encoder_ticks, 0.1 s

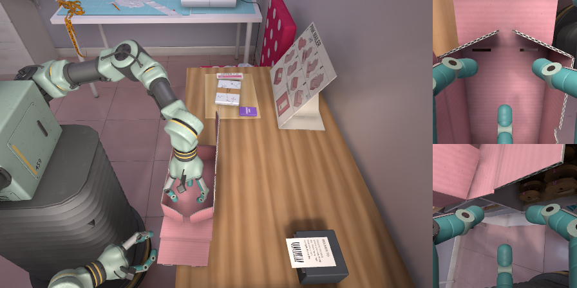R joints -5 74 -28 137 -163 22 28, 401 -214 775, 67 62 -40, -28 -30 -91, 50, tips 0 -33 146, 29 16 146, -29 16 146. L joints 111 -4 -113 66 -78 82 -119, 529 -116 887, -2 -17 -98, -91 -39 9, 64, tips 0 40 146, 34 -20 146, -35 -20 146. Torso joints 222. Base. Camera 581 -545 1586, 5 66 -75, 100 -6 1
1996,2886,1731,3612,193,2294,2367,50,0,-33,146,29,16,146,-29,16,146,3308,1997,767,2797,1157,2986,698,64,0,40,146,34,-20,146,-35,-20,146,222,0,0,2048

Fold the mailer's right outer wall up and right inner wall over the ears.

1942,2847,1780,3608,167,2307,2356,50,0,-34,147,29,17,146,-29,16,146,3307,1987,768,2787,1158,2989,699,64,0,40,146,34,-20,146,-35,-20,146,222,0,0,2048
